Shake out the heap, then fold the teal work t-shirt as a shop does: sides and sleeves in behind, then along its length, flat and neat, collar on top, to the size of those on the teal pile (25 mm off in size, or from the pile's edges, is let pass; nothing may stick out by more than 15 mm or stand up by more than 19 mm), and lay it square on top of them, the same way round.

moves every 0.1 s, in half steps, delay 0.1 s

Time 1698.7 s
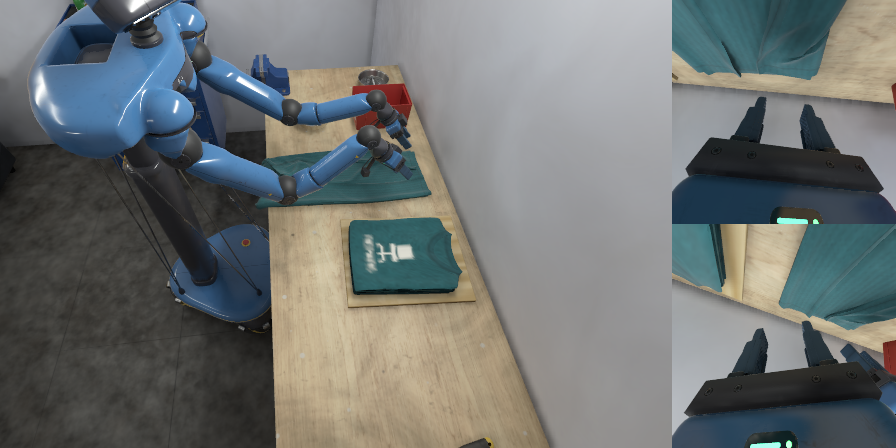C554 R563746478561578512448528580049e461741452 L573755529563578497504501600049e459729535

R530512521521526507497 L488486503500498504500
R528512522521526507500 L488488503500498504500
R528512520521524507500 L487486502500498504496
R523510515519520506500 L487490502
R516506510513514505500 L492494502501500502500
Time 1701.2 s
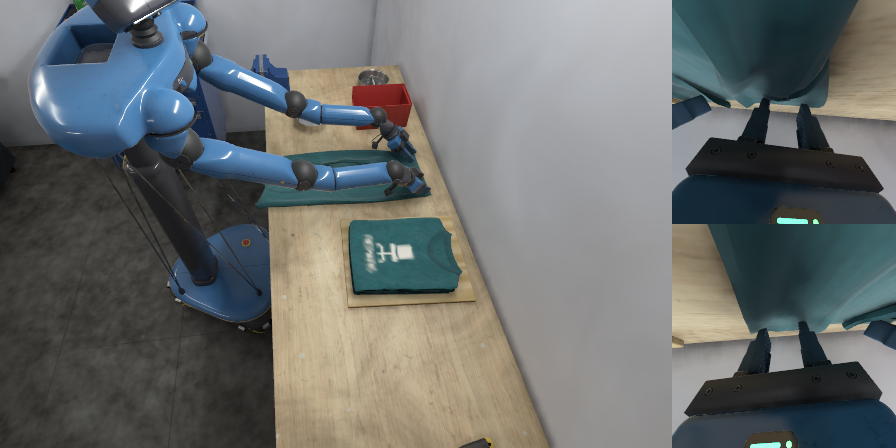C554 R589777491564568535452500588040e475723452 L583777529570568480526500596039e462723540

L498500501
R500500500
R500500500500500500509
hold
hold
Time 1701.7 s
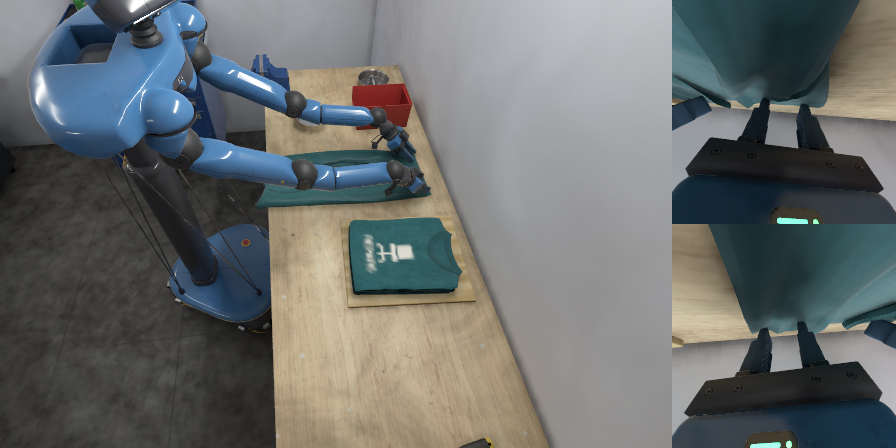C554 R589777491564568535452500588037e475722452 L583777529570568480526500596039e462723540

hold
R497500499 L500500500
R498502501 L500502500
R500504500 L500504500
L500504500
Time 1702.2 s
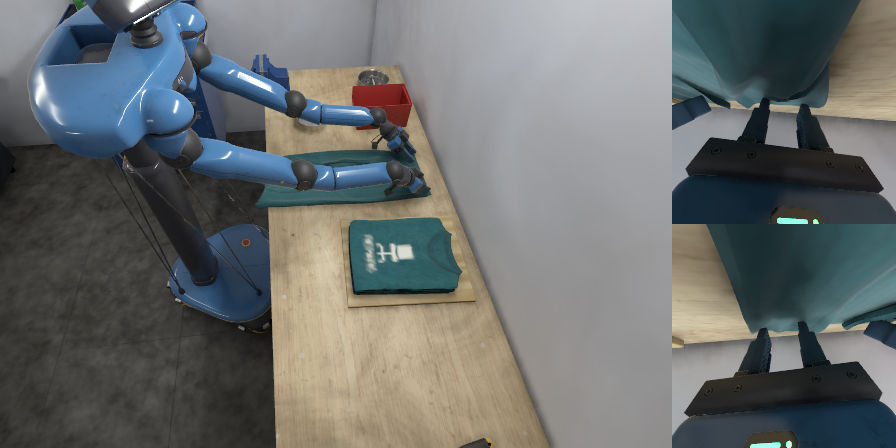C554 R589777491564568535452500588039e475723452 L583777529570568481526500596039e463723540

hold
R500504500 L500504500
hold
hold
R498504501500500500493 L499504498500500500493
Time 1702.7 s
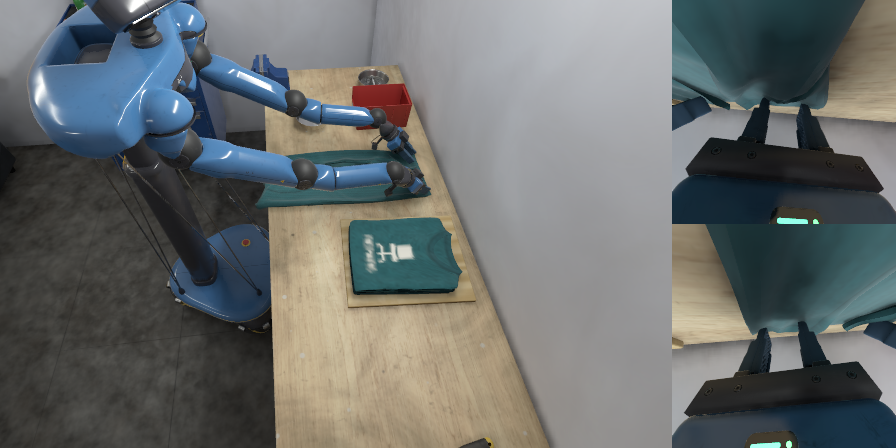C554 R589777491564568535452500588039e475722452 L583777529570568480526500596039e463722540

R498506501
R497506504500500500490 L498506496500500500490
R496506506499500503490 L496506493500500500490
R495506509499500503490 L497506490500500500490
R495506509500500500490 L498506492501500502490
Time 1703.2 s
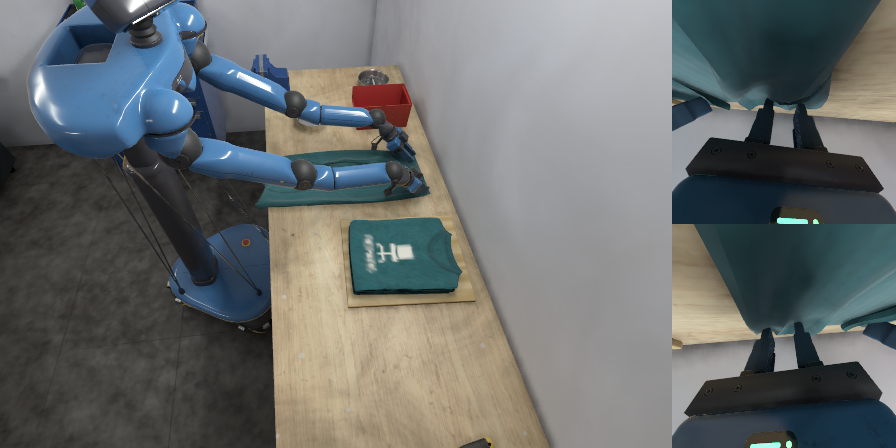C554 R589777491564568535452500588030e475723452 L582777529571568481526500596029e462724540

R495506509500500500490 L497506490501500502490
R495506509 L497508490498500501490
R495506507499500503495 L497508490
R495506509499498503495 L498508492501502502490
R497506508 L498508492501502502490
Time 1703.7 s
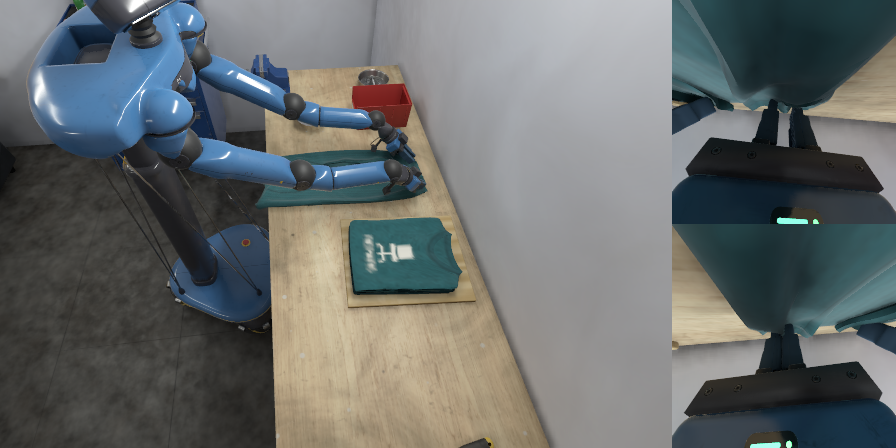C554 R587777493564568535452500588005e473724453 L582778527571567481526500597019e461725539

R500506504500500500500 L498508496499500503495
L499508498499500503495
R499508503 L499510498
hold
hold
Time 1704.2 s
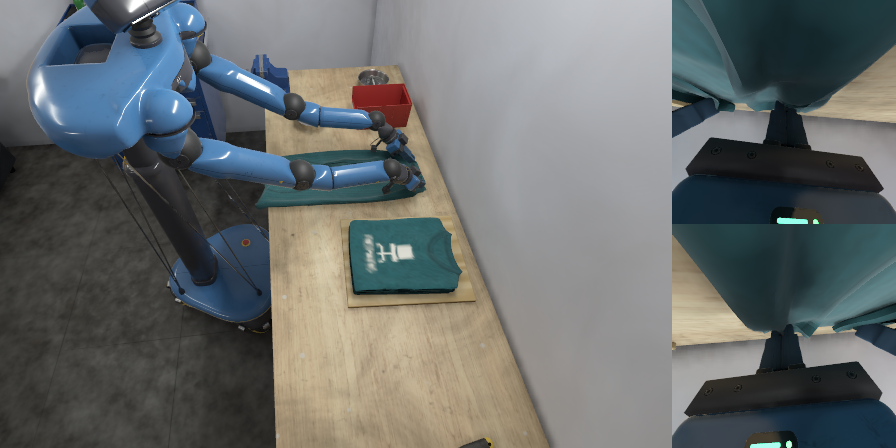C554 R587777494565568535452501588005e473725453 L582778526571568480527500596004e462725539

R499500503 L497500499500500500490
R495490503 L495490498
R492476502502500499500 L492478497
R488464499 L488466497499500498500
R483460497502500499500 L485460496
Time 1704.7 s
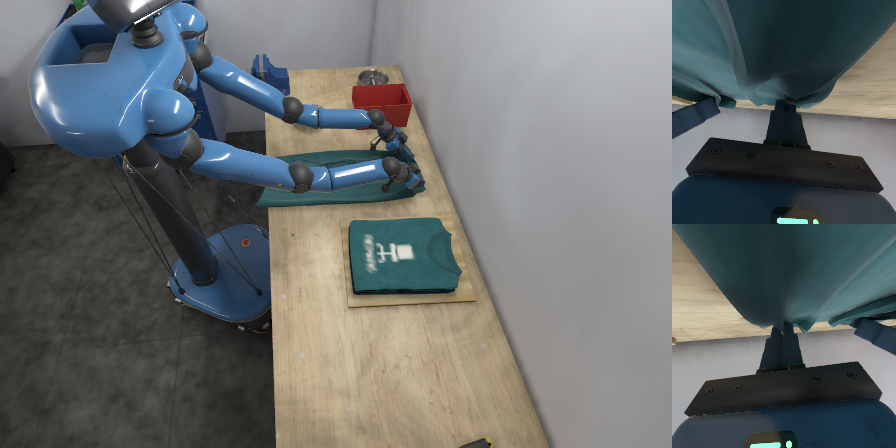C554 R586774494565568535452500588005e471728453 L581775526571568480526500596003e459728539

R481462498503500496500 L483462497500500496500
R481466498 L481466498500500496500
R479468499503498496500 L479468497498500496500
R478468500503500496500 L479468497498500496500
R477470498501500497500 L476470496500500496500
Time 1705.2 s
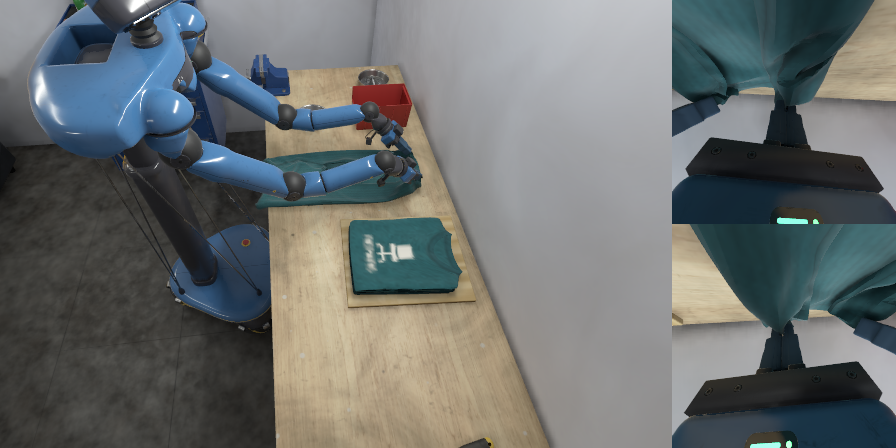C554 R581765493566565537452499588005e466736451 L575765525573565480526500597003e453736539

R479474499501500497500 L479476497
R483482497501500497500 L484484499499502498500
L491492500
L498498501500500500500
R500500500 L500500500
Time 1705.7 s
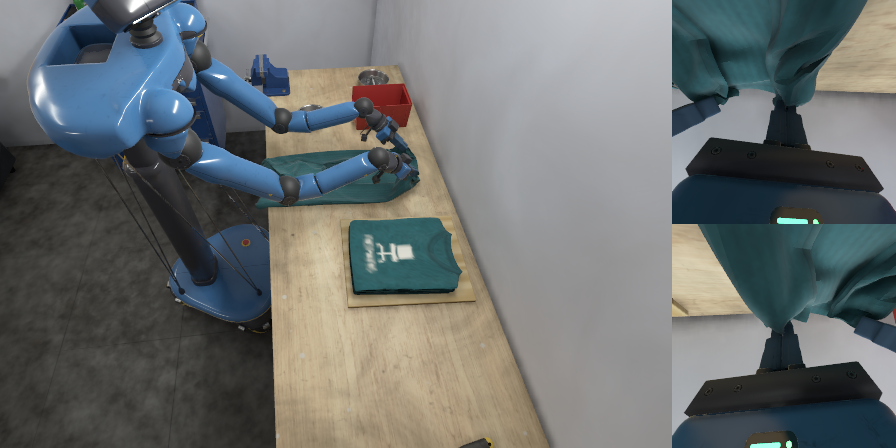C554 R576760493568564537452500588005e462741451 L571760525574563479527500596003e449741539

hold
hold
hold
hold
R493490499502500499500 L496490500499500498500
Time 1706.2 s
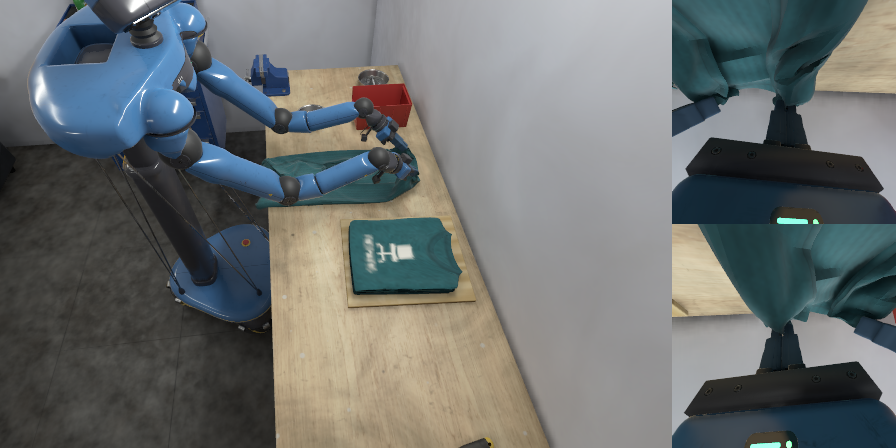C554 R576760493568564537452500588005e462741451 L571760525575563479527500596003e449741538

R486480498 L487480500
R477470498501500497500 L477468498501500497500
R470460499502500495500 L471460496500500496500
R468456498502500495500 L467456496497500495500
R469456495503500496500 L468456498
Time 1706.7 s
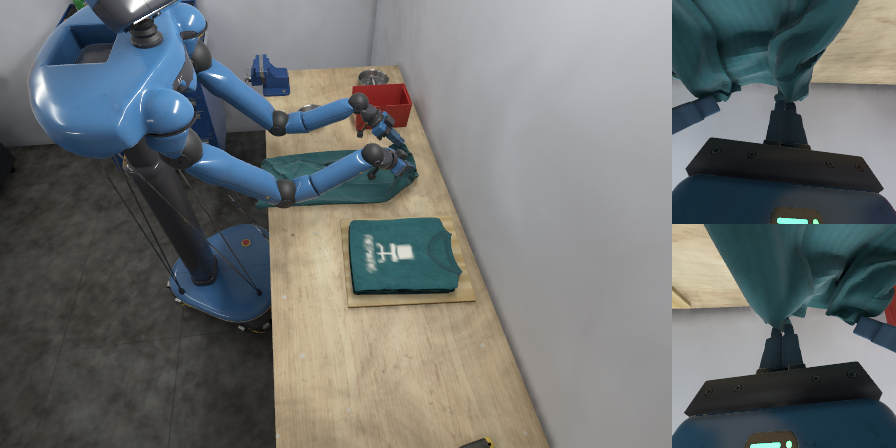C554 R571752492569561538452500588005e458744450 L566753524576561479526500596003e446744538

R469460495503500496500 L468460498500500496500
R470460497502500495500 L470460497500500496500
R468460498 L468460498498500496500
R465458497503500496500 L468458498498500496500
R465458497503500496500 L465460497500500496500
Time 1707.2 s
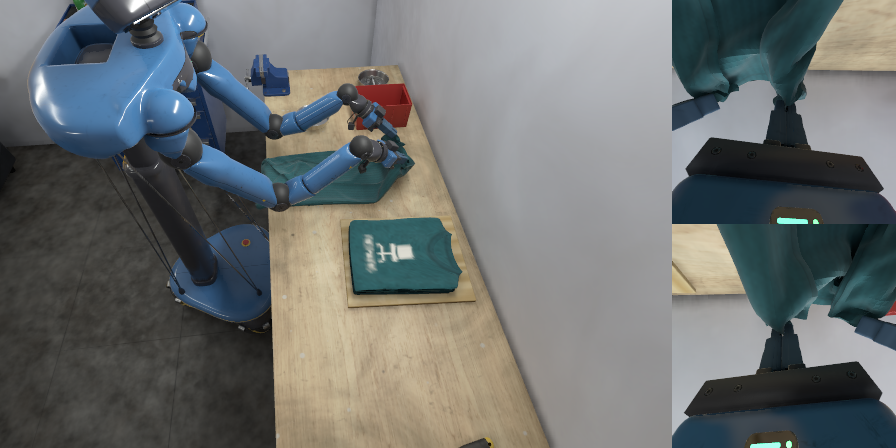C554 R562741491572558539452500588005e454748449 L557741523579558478526500596003e442748538

R465460497501500497500 L465460497500500496500
R465460497501500497500 L467460496498498496500
R465462497503502496500 L465460497
R465462497 L464462495499500498500
R465462497501500497500 L464462495500500496500
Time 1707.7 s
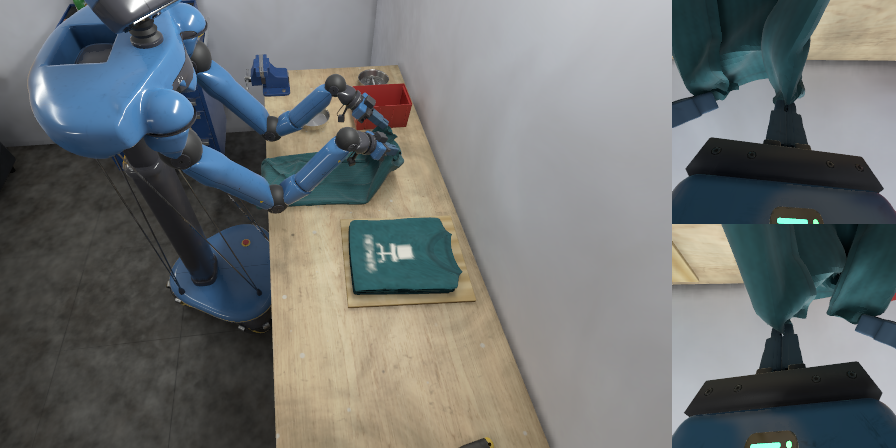C554 R552730490574555540453500588005e451750449 L547730523581555479525500597003e439750538

R462464496501500497500 L463464498
R462466496501502497500 L462464496499498498500
R462464496503502496500 L462466496498498496500
R461466497 L461468497
R458468496501502497500 L461468497501498497500
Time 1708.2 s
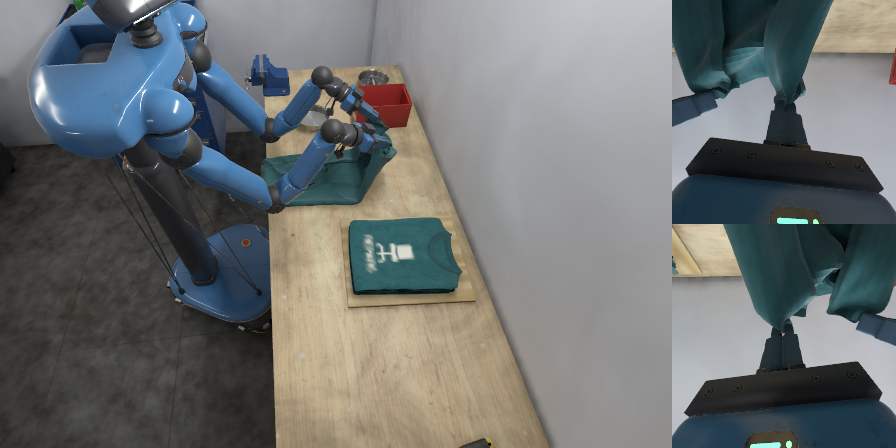C554 R542720489576552540454499589005e449752450 L537721522583552479524500597003e437752537

R460470495501502497500 L461470497500498496500
R467476496501500497500 L468476498
R477484498 L477484498
R488492499 L490490498
hold
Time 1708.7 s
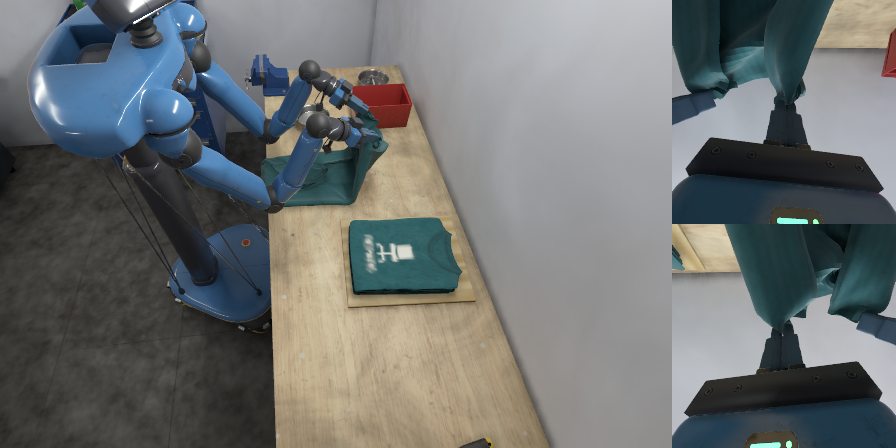C554 R533714488577550539455500589005e448752451 L528714521584550480523500597003e436752536

L500500500
hold
hold
hold
R497498499
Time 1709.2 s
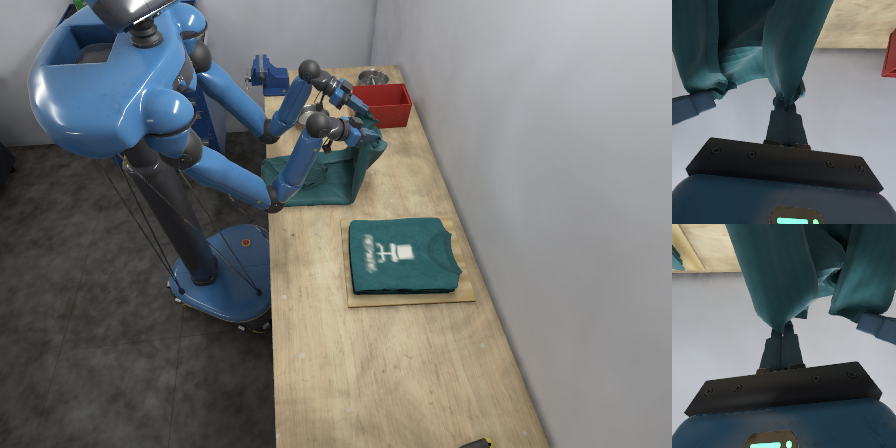C554 R533714488577550539455500589005e448752451 L528714521584550480523500597003e436752536

hold
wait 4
L500498500
R503498501 L502498499 B499500500
R504498500 L504498500 B498500500
R504500500 L506498499 B497500500
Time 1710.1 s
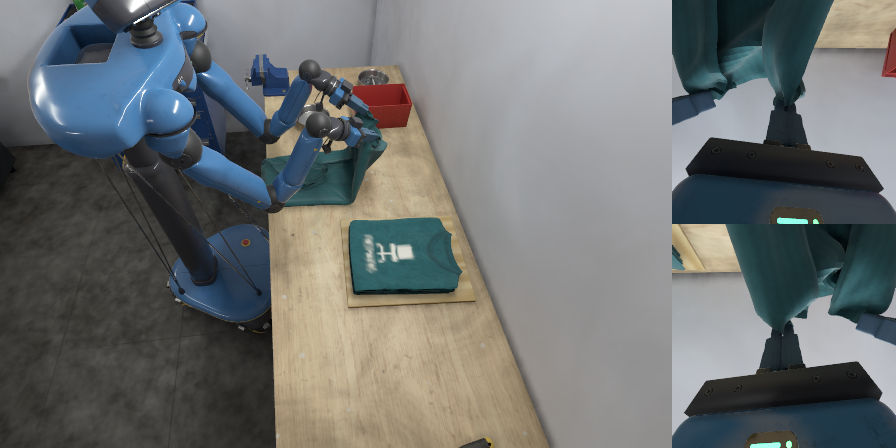C554 R533714488577550539455500589005e448752451 L528714521584550480523500597003e436752536

R507500501 L507500501 B496500500
R509498500 L509500500 B494500500
R512498501 L512498501 B493501500
R513498500 L512498503 B493501500
R516498501 L515498504 B492500500
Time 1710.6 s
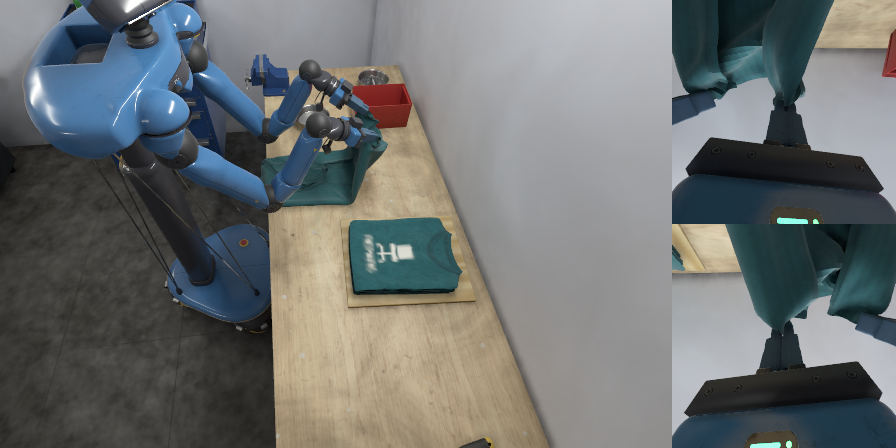C554 R533714488577550539455500589005e446751451 L528714521584550480523500597003e435751536

R519500502 L519498502 B491500501
R521498501 L520500499 B490501501
R521498501 L521500501 B489501500
R521498503 L521498503499498498500 B488500500
R523498502 L523498502 B488500500
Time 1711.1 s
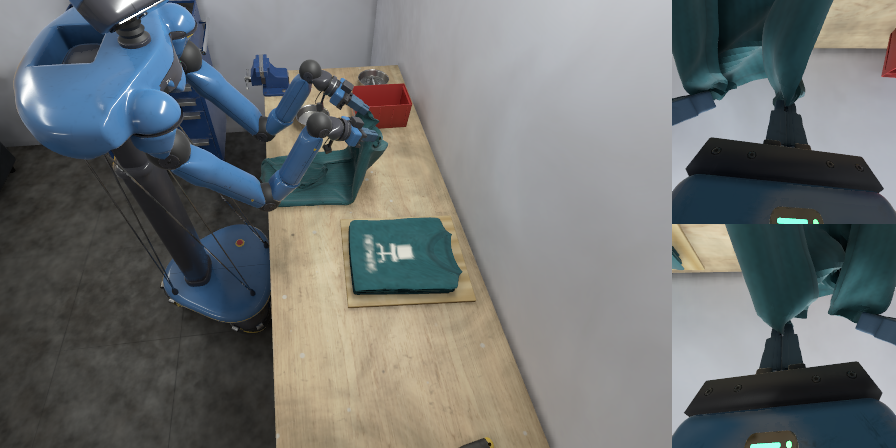C554 R533714488577550540454500589005e444749451 L529714521584550480523500597003e432749536

R525498501 L527498500 B487501500
R528500502 L528498502 B486501500
R528500502 L529500504 B486501500
R528498502 L529498504 B485501500
R530498501 L530498503 B484501501
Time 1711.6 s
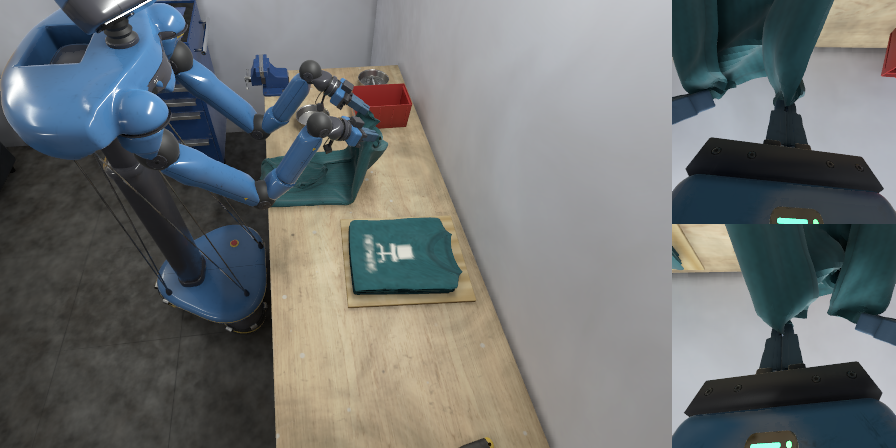C554 R534714488577550540454500589005e440746450 L529714521584550480523500597003e428746535

R532498502 L530498503 B484501501
R532498502 L530498501 B484501500
R532500502 L532500502 B484501500
R532498502 L534498501 B483500500
R532498502 L534498501 B483501500
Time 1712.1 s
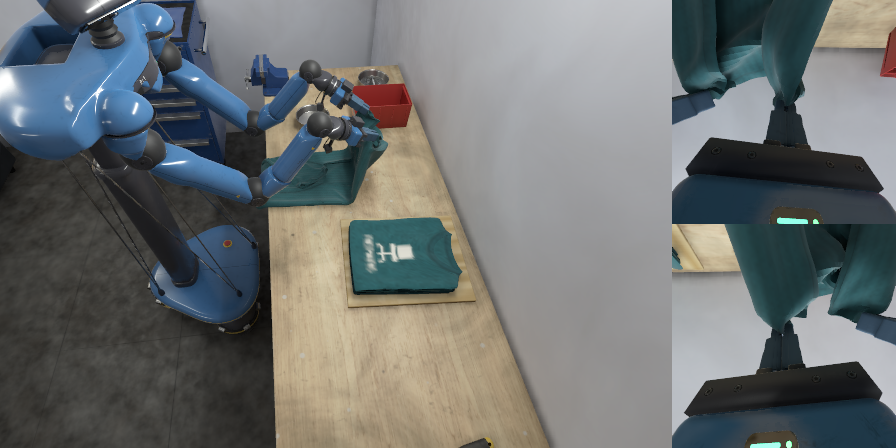C554 R534714489577550540454500589005e435741450 L529714521584550481522500597003e423741535

R532498502 L532498502 B483501501
R532498502 L531498505 B483501501
R535498503 L534498506 B483501500
R534500501 L533498504 B484501500
R532500502 L532498502 B484501500
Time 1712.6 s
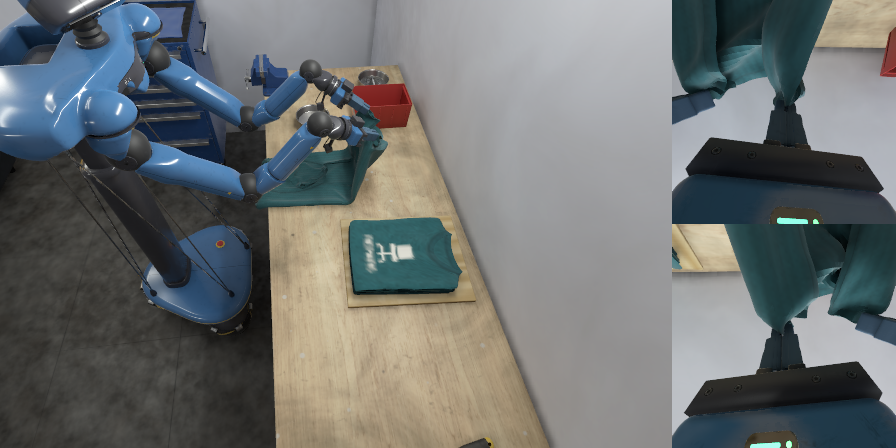C554 R534714489577550540454500589005e431737449 L529714522584550481522500597003e419737535

R532500502 L532500502 B484501500
R530498503 L530498503 B484501500
R529496504 L529498504 B484500501
R528498502 L530498503 B485500501
R528498502 L528500502 B486501500
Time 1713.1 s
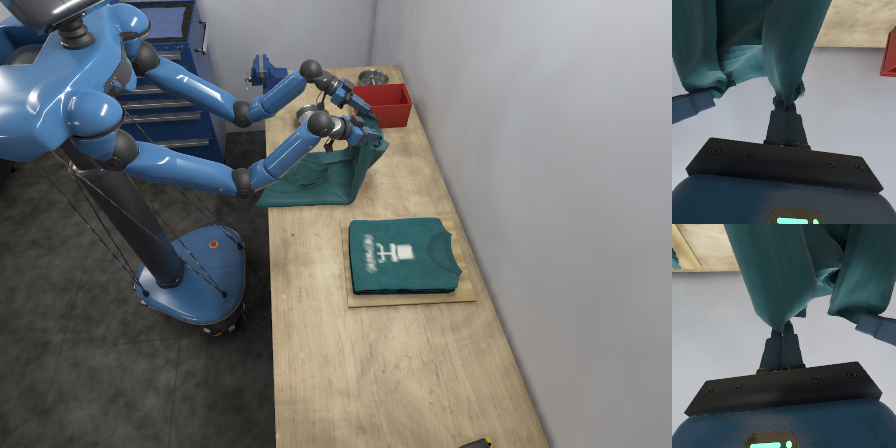C554 R534714489577550540454500589005e427731449 L529714522585550481522500598003e415731535

R530500501 L528500502 B486501500
R528500502500502500500 L526500503 B486501500
R523498502 L523496502 B487501501
R521498501 L521498501 B489501500
R521498501 L521498501 B489500500
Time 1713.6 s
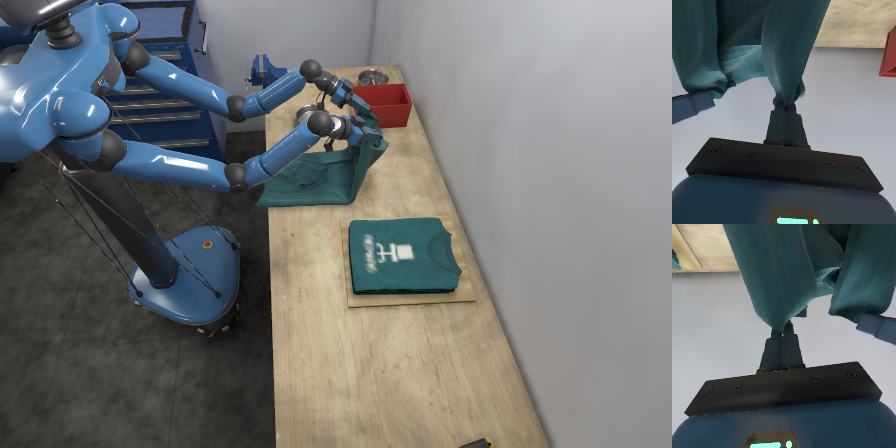C554 R534714490577550540454500589005e423726449 L529714523585550481522500598003e411725535

R521498501 L522500500 B490500500
R518500500 L520500499 B491500501
R516498501 L516498501 B492501500
R514500502 L512500503 B492501500
R512498501 L511498504 B493500500
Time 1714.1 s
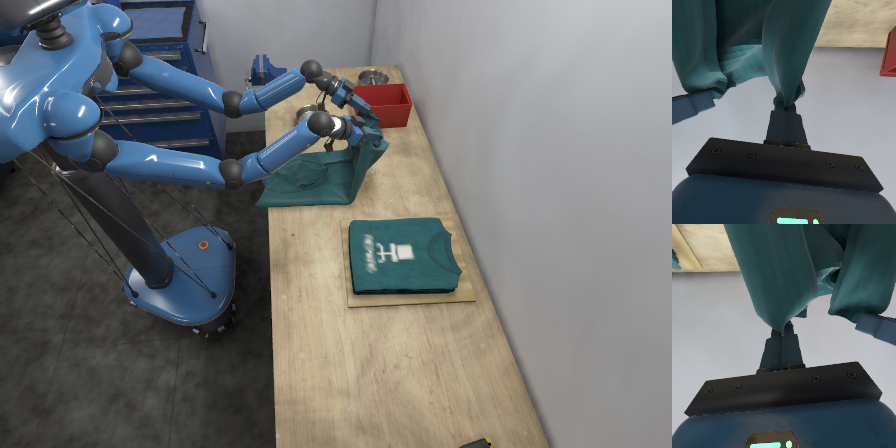C554 R535714490577550539455500589005e420720449 L530714522585550481522500598003e408720534

R510498502 L510498502 B495500500
R508500498 L508498498 B496500500
R506500499 L506500499 B497500500
R504500500 L504500500 B498500500
hold
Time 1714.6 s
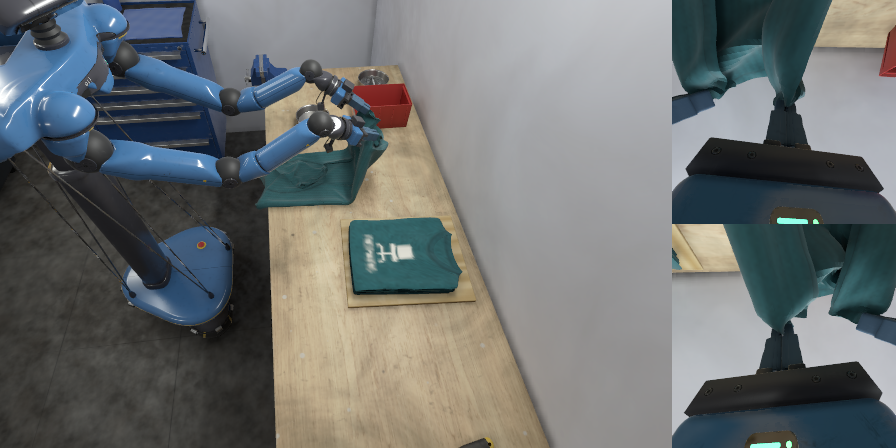C554 R535714489577550539455500589005e419718449 L530714522585550481522500598003e407717534

hold
R500498500
L500500500
hold
hold
hold
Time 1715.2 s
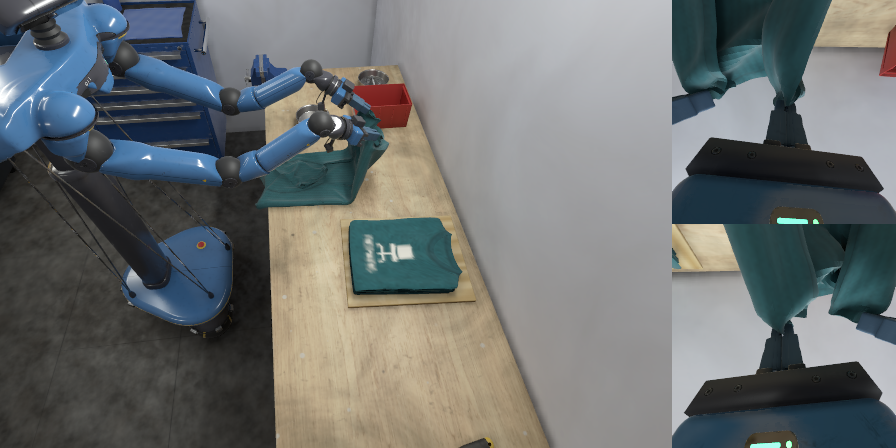C554 R535714489577550539455500589005e419718449 L530714522585550481522500598003e407717534

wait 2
R490494498 L491494500
R481488494 L481488498
R469480491 L469480500
R461478488 L462474499500502500500
R457476490500502500500 L458476500
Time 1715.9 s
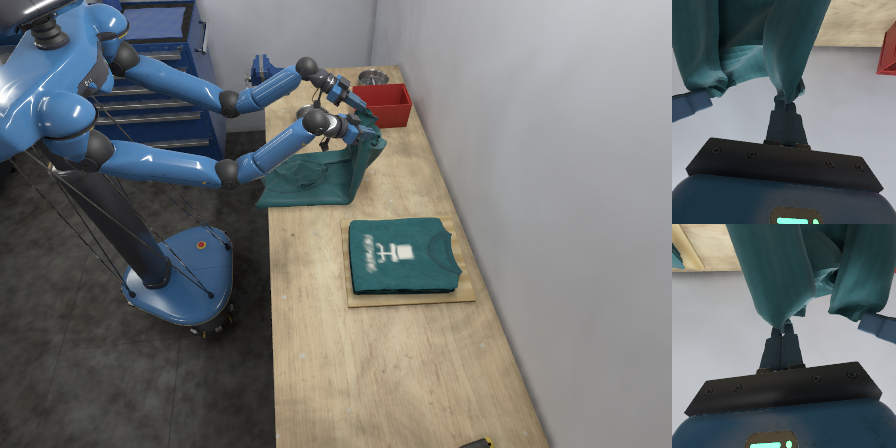C554 R530711488577550539455500589005e418721448 L525711522585550481522500598003e406720534

R458478492 L458478500
R457480494 L457480503
R457482494501500497500 L458480505499500498500
R455480495501502497500 L458482505
R456482497501502497500 L459484507500500496500
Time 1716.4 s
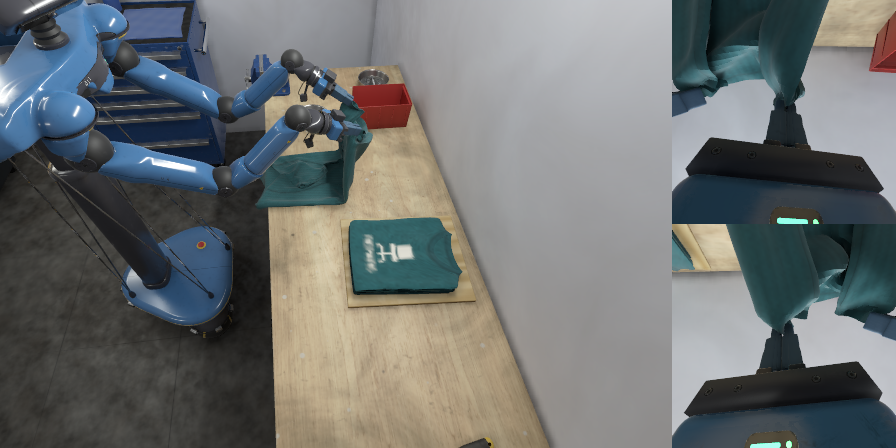C554 R518706486578549539456500590005e414728448 L513705523585549480523500597003e402727535

R463486498501502497500 L465486506500498496500
R475492499501502497500 L474492506
R488496499 L487496502
R497500499 L498498501
R500498500
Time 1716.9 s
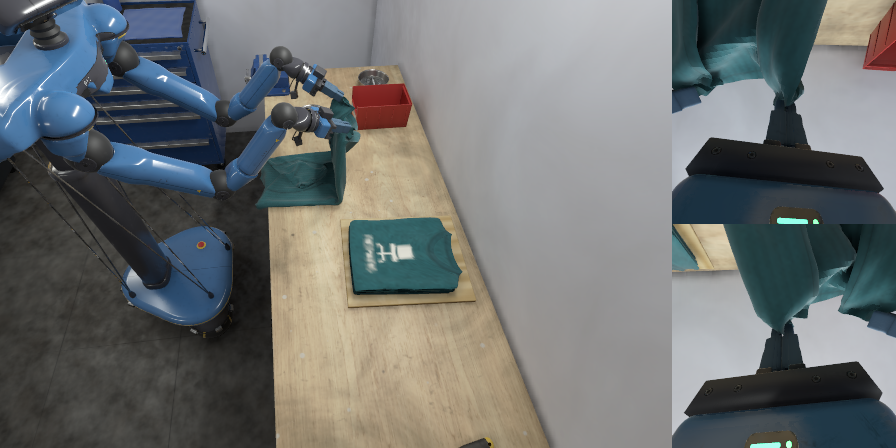C554 R511703485580547538457500590005e410732448 L506703524586547481522500598003e399731535

hold
hold
hold
hold
hold
R500500500
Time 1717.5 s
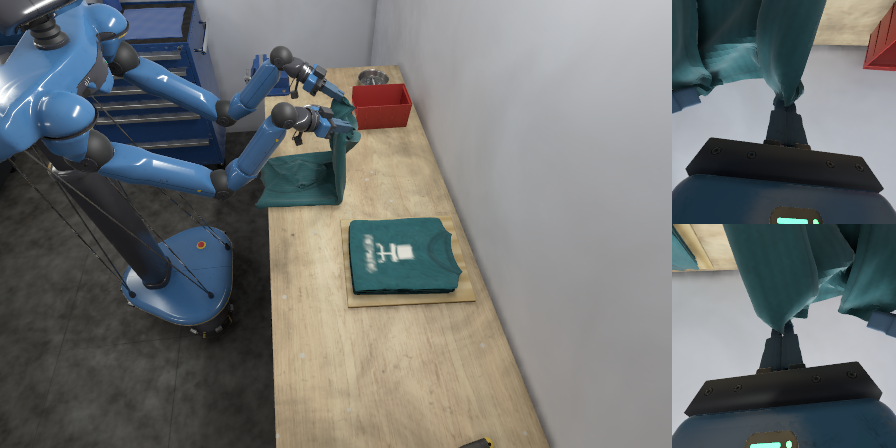C554 R511703485580547538457500590005e410732448 L507703524586547481522500598003e399731535

hold
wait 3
R494500496 L492500502499498498500
R489502492501502497500 L487502504
R482504486501504497500 L480506505499496498500
R477504485501504497500 L475506508500494496500
